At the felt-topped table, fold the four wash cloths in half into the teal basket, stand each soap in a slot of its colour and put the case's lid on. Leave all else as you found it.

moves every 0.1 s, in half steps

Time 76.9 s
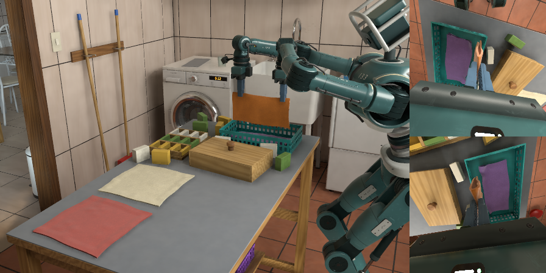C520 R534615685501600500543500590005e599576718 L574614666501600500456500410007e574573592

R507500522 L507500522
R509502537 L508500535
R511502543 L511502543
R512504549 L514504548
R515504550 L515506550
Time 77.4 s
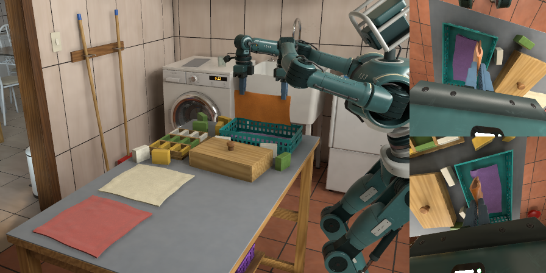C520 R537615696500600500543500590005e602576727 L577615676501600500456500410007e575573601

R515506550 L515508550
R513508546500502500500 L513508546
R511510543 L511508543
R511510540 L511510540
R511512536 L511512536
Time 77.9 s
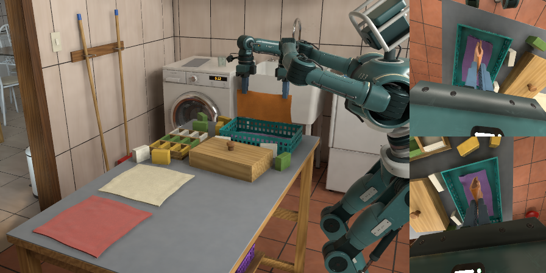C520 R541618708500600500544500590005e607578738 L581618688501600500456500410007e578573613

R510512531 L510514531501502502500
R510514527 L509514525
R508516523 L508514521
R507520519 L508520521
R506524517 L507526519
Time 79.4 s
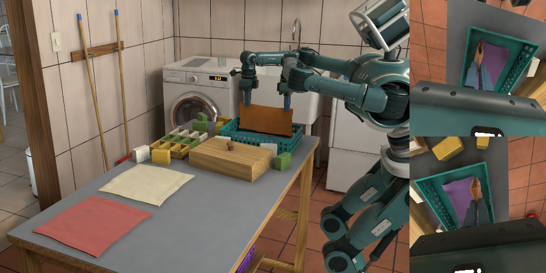C520 R545635718500600500544500590005e613587749 L585635698500600500455500411007e580582623

hold
hold
hold
hold
hold
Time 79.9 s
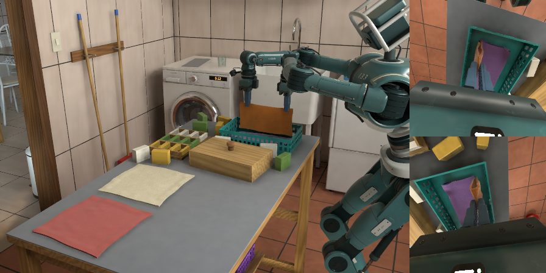C520 R545635718500600500544500590005e613587749 L585635698500600500455500411007e580582623

hold
R499504498 L500506500
R499510498 L500512500
R499518498 L501518497
R499520498500502500500 L500520496
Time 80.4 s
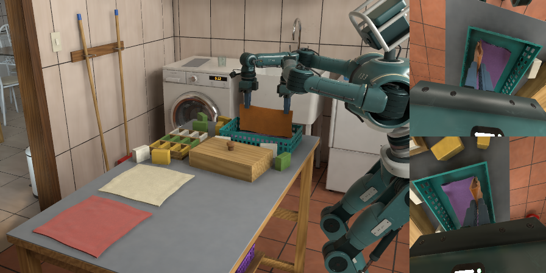C520 R545638718500600500544500590005e613588749 L585638698500600500455500410007e580583623

R497522495 L498520494
R496520490 L496520493
R494518487503500501500 L495518489502500499500
R492514484504500500500 L492514484503500498500
R490512480 L490512480
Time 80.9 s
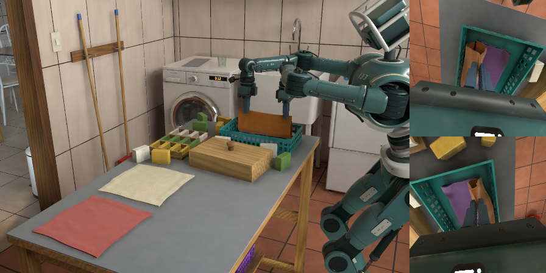C520 R543643714501600502545498589005e611590746 L583643694501600502455502410007e578586619

R489512479502500499500 L491512478503500498500
R489514479503500498500 L491514478503500498500
R489514479506500498500 L491514478503500498500
R490514480506500498500 L490514480503500498500
R491514482504500500500 L491514482505500497500
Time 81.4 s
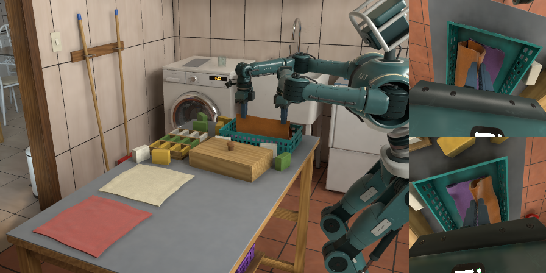C520 R540647709502600506545494589005e606591740 L580647689503600505456506411007e575589612

R491514482503500498500 L491514482505500497500
R491514482505500497500 L493514481505500497500
R493514481506500498500 L493516481505500497500
R494514483506500498500 L491516482505500497500
R492516484505500497500 L492516484506500498500
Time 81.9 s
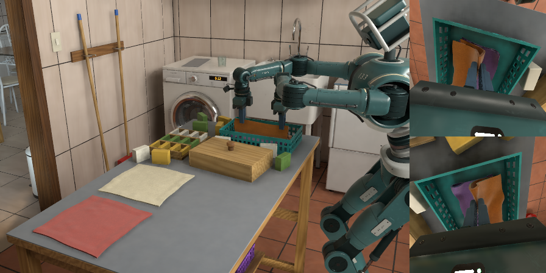C520 R538650704504599510544489589005e602593733 L578651684505599510456511411006e573592604

R492516484507500496500 L492516484506500498500
R492516484508500497500 L492516484505500497500
R492516484506500498500 L492516484505500497500
R492518484506500498500 L492518484505500497500
R492518484508500497500 L492518484507500496500
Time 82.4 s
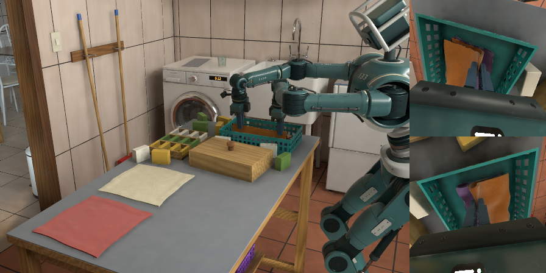C520 R536655700507599515544483588005e599595724 L576655680508599515456517412006e571596597

R492518484507500496500 L492518484506500498500
R493518485505500497500 L493518485506500498500
R493518485506500498500 L493518485505500497500
R491518486506500498500 L493518485505498497500
R494518487506500498500 L494518487505500497500
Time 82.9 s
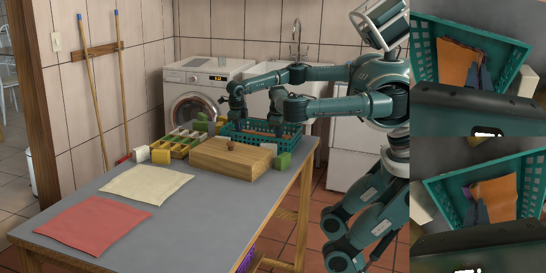C520 R533660696510597521543477587005e596598714 L574660676510597520457523413006e571600590

R496516490 L495518489503500498500
R496512493503500498500 L497512492503500498500
R497508495 L498508494
R498504494 L498504497
R499502498
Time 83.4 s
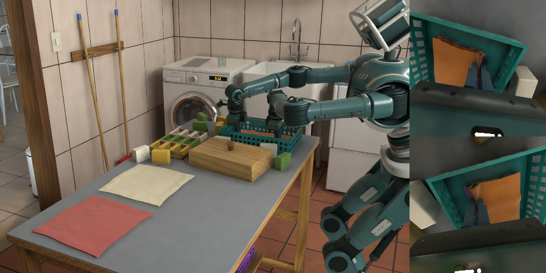C520 R533663694511597523543474586005e596600708 L573663674512597523457526413006e571603587

hold
hold
R500500500500500500522 L500500500500500500520
hold
hold
hold
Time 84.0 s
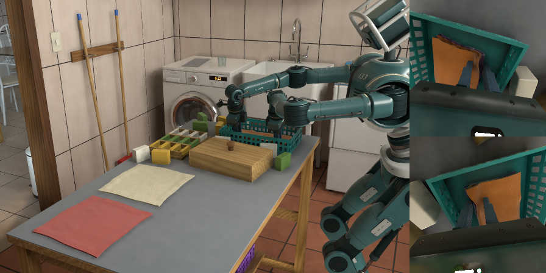C520 R532663694511597523543474587027e596600708 L573663674512597523457526413027e571603587

hold
hold
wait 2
R499494498498500501500 L499494498498500501500e499486498
R500486496495500503500 L498484497495500503500
R498476494490500504500 L497474495492500505500
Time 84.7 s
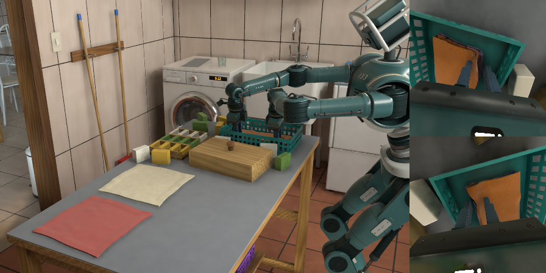C520 R532661693510597521543477587027e596599710 L573661673510597520457523413026e571600587

R497468495487500506500 L497470492490500506500
R498464497487500506500 L498464497488500507500
R500460500487500506503 L500458500485500507503
R501458502485500507500 L501456502485500507500
R502458503485500507509 L502458503487500506507
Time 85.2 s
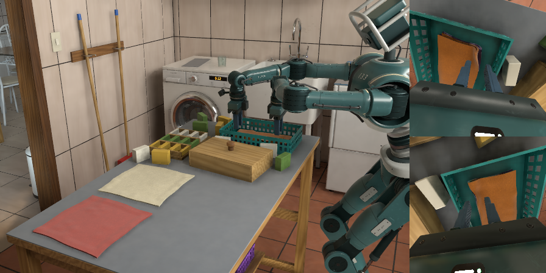C520 R532650693504600508544491589034e598594720 L573650673503600509456509411034e571591592

R502456503489500505500 L502458506489500505500
R503456505492500503506 L500456504492500503507
R503458505494500502500 L502456503495500503500
R502458506496500500506 L502458503495500503505
R502460503497500502500 L503460505
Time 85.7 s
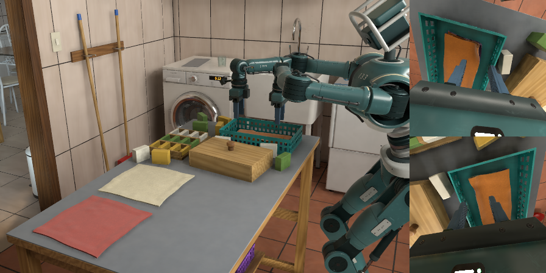C520 R533638694501600502544498590048e600589726 L573638674500600502456502410048e572584597

R502466503 L502466503498500501500
R502474503498500501500 L501474502496500500500
R501482502 L499482503
R498490501 L499490503
R499496498500500500503 L501496502500500500503
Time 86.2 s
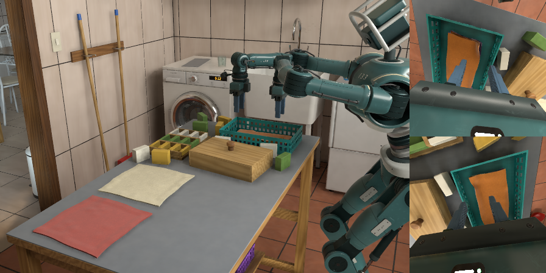C520 R533633695500600501545499590048e600586727 L573633675500600500456500410048e573580599

hold
hold
hold
hold
R500500500500504500500 L495502492500494500500
R500500500499508498500 L491502482500488500500
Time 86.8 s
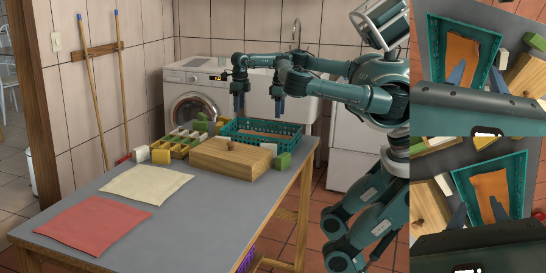C520 R533633695500600501546499589051e600586727 L573633673500600500459500409051e573580599

R500500500499514498500 L487500475500482500500
R501500497498518501500 L481500470500476500500
R501500497499522503500 L475500464500472500500
R501500497500524500500 L474500462500468500500
R500500496500524500500 L474500462500466500500
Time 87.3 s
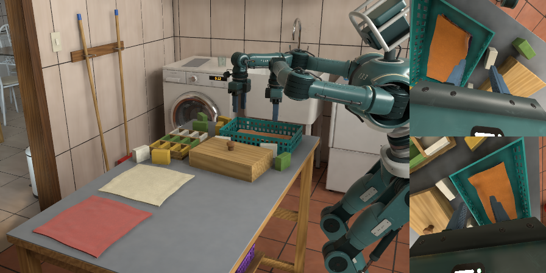C520 R533633694500600500562500578051e600586727 L567633665500600500483500401051e572580590

R498500494500522500500 L472500463500468500500
R500500496500524500500 L472500463500468500500
R501500494500524500500 L473500465500466500500
R501500494500524500500 L471500466500466500500
R501500494500524500500 L471500469500468500500
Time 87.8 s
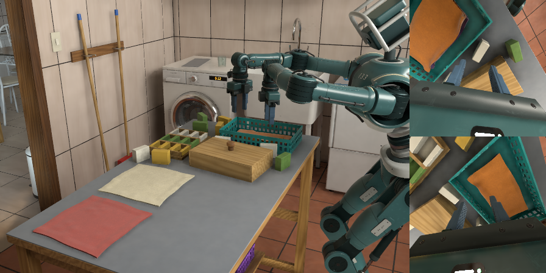C520 R533633692500600500577500564051e600585726 L560633656500600501512501401051e572580581

R501500494500524500500 L470500472500468500500e503494479
R500500493500524500500 L471500473498468501500e504492483
R500500493500524500500 L471500473498468501500e504496483
R500500493500524500500 L471500473500468500500e503502482
R500500493500524500500 L472500475500468500500e502502485
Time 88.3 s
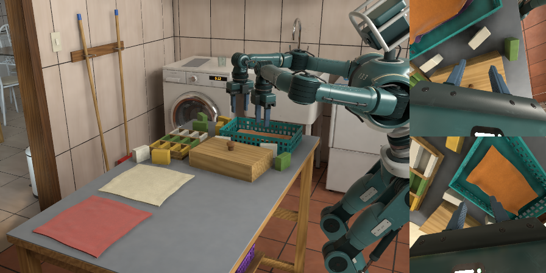C520 R533633691500600500590500544051e600585725 L551633648499600500541501409051e573580576

R500500493500522500500 L472500478500466500500e502498489
R502500492500522500500 L470500479500466500500
R501500490498524501500 L468500480500468500500
R500500488498524501500 L469500482500468500500
R501500490500524500500 L468500483500468500500
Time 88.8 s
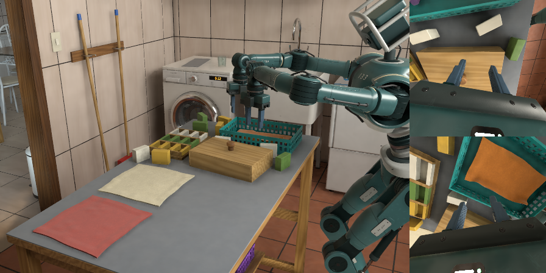C520 R533633688499600499598501521051e600585724 L542633642500600500570500428051e574580574

R501500490500524500500 L466500484500468500500
R500500488500524500500 L467500485500468500500
R501500487500524500500 L468502487500468500500
R501500487500524500500 L465502486500466500500
R500500486500522500500 L465500489498466501500
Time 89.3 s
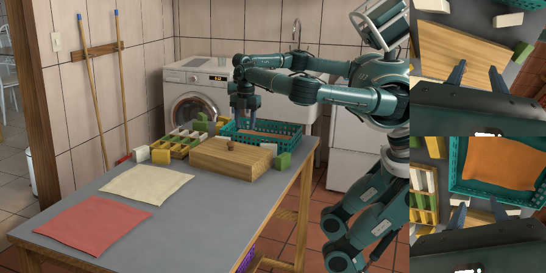C520 R534633685499600500600501498051e599585722 L533633638500600500589500454051e573580575

R500500486500522500500 L466500491498468501500
R501500487500522500500 L467500493500472500500
R502500489500520500500 L470500493500474500500
R501500490500516500500 L476500496500480500500
R500500493500510500500 L485500498501486502500
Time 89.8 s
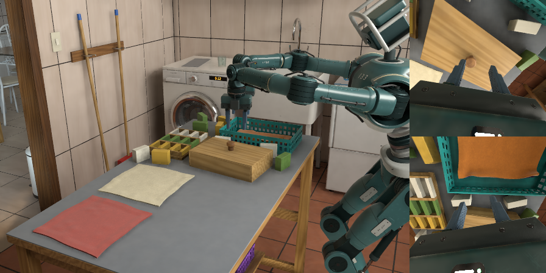C520 R534633682499600500598501481051e598585720 L525633637500600500597500475051e573581579

L492500498501492502500
hold
hold
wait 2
B501502499
B502505498
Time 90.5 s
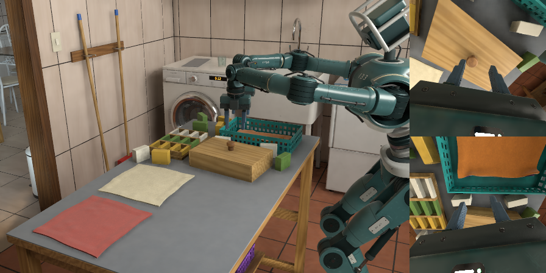C520 R534633681499600500598501479051e598585720 L524633637499600500598501478051e572581579

B503509498
L500500500 B505511497
B506514496
R500502500 B507516496
B507518495
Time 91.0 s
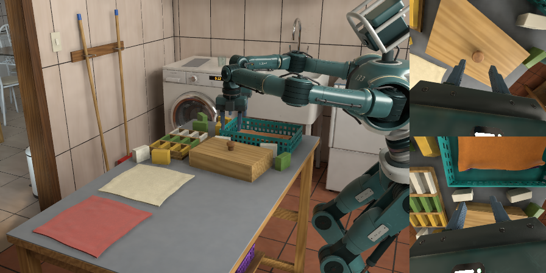C520 R530633676499600500597501478051e595585715 L519633632500600500597500477051e567581574

B508521494
B510523493
B511525493
B512527493
B512530492
